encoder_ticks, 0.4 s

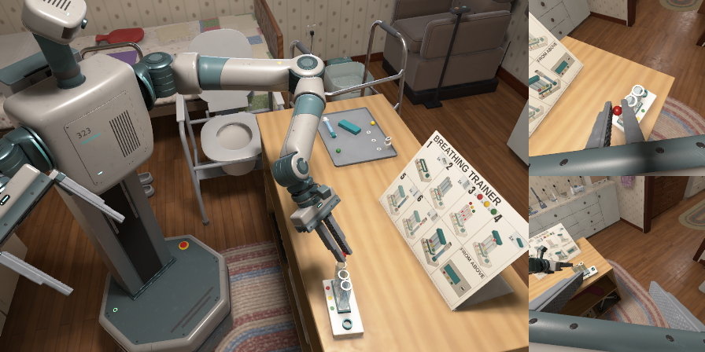R joints 90 65 -40 144 -93 93 78, 485 -264 1250, 74 27 -62, 12 -95 -28, 128. L joints 87 39 -98 107 -134 67 76, 742 173 936, 64 -4 -77, -7 -100 -1, 18. Torso joints 693. Base. Camera 975 -360 1780, -48 53 -70, 79 61 -7
3077,2786,1595,3683,989,3101,2930,128,3043,2490,928,3261,528,2810,2909,18,693,0,0,2048

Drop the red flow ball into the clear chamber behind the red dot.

3071,2789,1594,3687,984,3096,2931,128,3028,2474,920,3245,508,2795,2917,16,697,0,0,2048
